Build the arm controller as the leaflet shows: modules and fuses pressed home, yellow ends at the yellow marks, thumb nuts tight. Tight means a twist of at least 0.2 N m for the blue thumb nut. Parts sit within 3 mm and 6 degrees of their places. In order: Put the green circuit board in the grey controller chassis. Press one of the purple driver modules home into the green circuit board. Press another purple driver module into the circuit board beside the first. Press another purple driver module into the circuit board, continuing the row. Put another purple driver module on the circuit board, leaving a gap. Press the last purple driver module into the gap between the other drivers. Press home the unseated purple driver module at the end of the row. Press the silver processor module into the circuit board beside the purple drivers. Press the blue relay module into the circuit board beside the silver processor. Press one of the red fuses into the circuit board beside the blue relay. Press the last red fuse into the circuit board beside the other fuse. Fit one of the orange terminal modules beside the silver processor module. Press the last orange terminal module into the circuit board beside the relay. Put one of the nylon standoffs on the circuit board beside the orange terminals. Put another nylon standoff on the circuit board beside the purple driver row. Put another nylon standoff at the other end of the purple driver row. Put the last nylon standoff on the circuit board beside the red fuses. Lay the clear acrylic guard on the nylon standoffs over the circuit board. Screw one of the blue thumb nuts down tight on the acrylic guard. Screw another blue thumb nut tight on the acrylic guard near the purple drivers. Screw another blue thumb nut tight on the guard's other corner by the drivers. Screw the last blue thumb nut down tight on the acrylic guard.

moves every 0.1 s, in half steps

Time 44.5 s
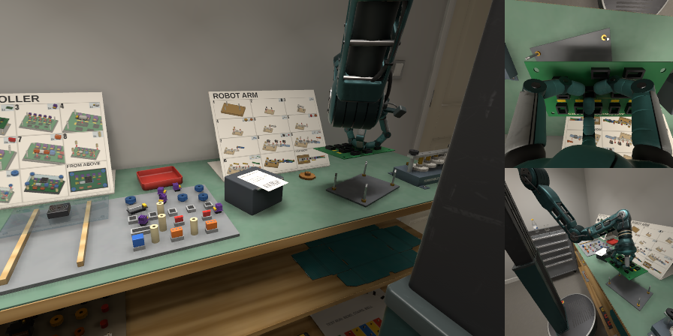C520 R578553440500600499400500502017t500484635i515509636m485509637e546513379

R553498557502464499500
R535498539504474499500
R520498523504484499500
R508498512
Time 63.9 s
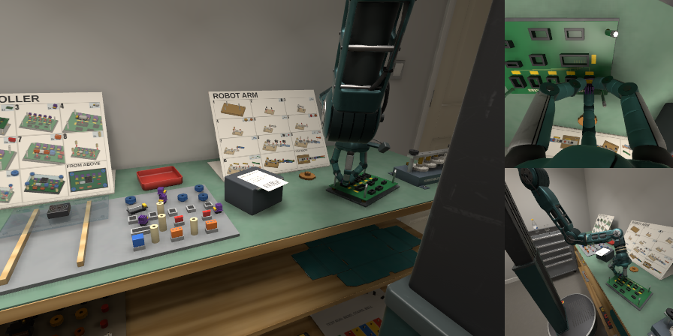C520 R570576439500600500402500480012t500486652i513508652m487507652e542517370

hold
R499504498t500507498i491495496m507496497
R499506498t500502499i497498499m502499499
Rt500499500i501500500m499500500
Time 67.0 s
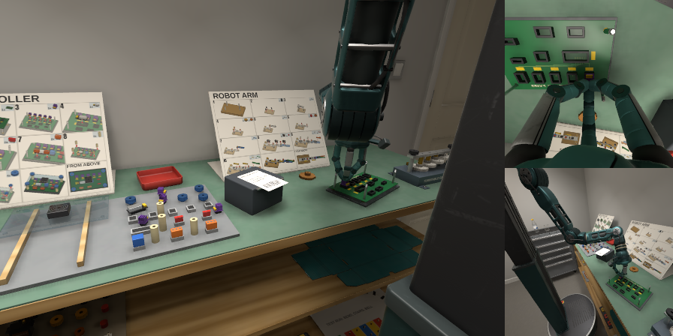C520 R570573439500600501402500480000t500492653i506504652m492504653e542517371

hold
hold
R500516500
R500508500t500505496i494496496m508495494
R500498500t500495498i504502499m498501497
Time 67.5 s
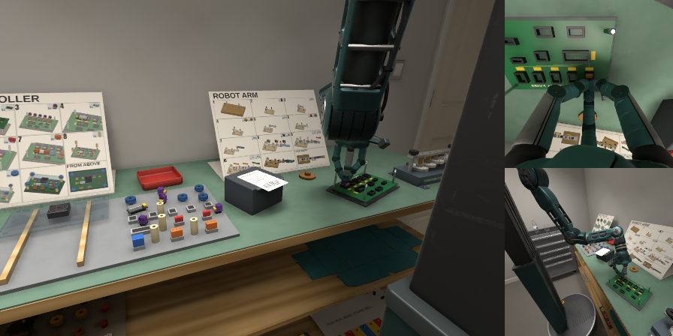C520 R570573440500600501402500480000t500492653i505503652m493504653e542517371

R498488501t500488499i511506500m491505499
R491468499500496500500t500488500i511507501m490506500
R475454495500492500500
R441458491500486500500
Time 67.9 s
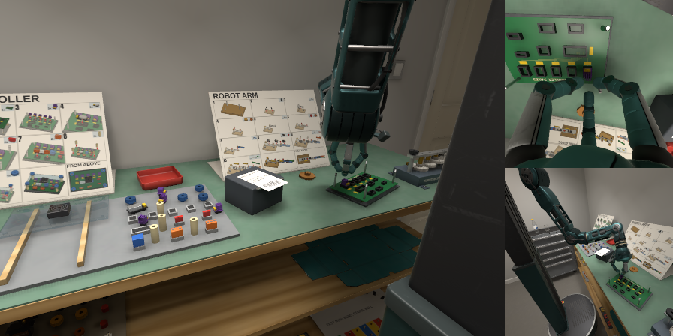C520 R567567439500600500403500477021t500480652i516509652m484509652e541517370

R407468489500478500500
R388480488498472501500
R381486488498470501500
R378488485500470500500
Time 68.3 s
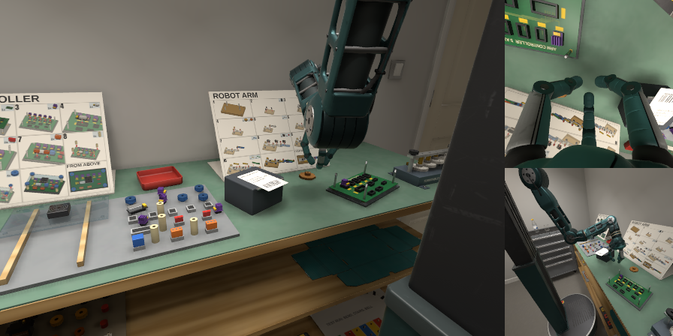C520 R545562437500600500409500459024t500480652i517510653m483510652e534519365

R378486485501470502500
R376486484499470502500
R376488484499470502500
R374488484498470501500
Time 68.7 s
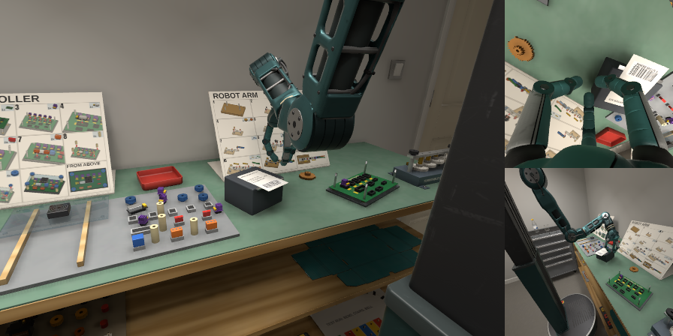C520 R518559433500600500420500440024t500480652i517510653m483510652e527519363

R374488484500472500500
R372486485501472502500
R373486482499470502500
R373486480499470502500
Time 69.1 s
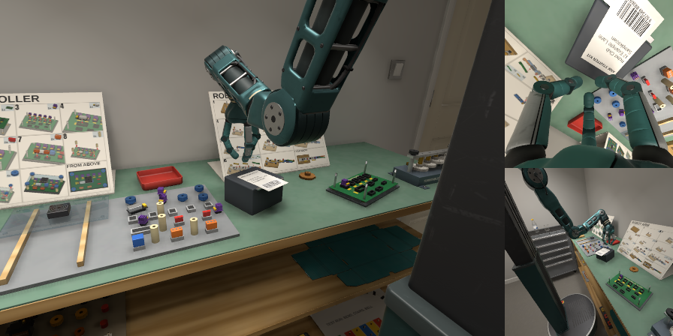C520 R490556430501600500435501424024t500480652i517510653m483510652e516517365

R373488480499470502500
R371488481501470502500
R370486479501470502500
R370486477500470500500
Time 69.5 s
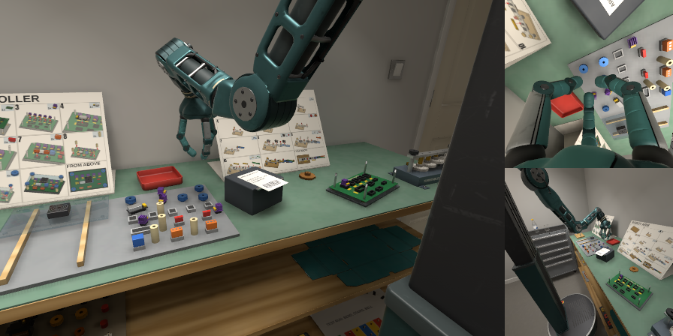C520 R462553425500600500454500411024t500480652i517510653m483510652e502511367

R374486478500472500500
R398488481499478502500
R427492487499484502500
R463496495501490502500
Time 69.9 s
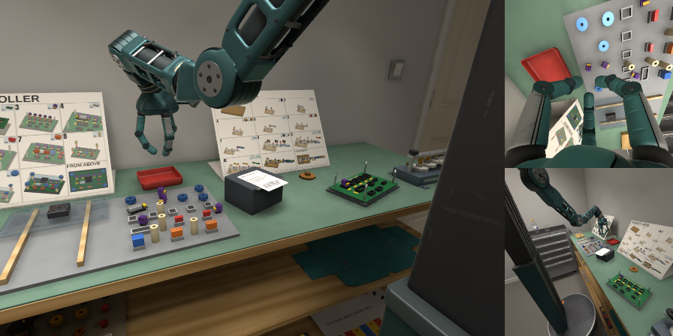C520 R440551421501600500470500405024t500480652i517510653m483510652e489502368

hold
hold
hold
hold
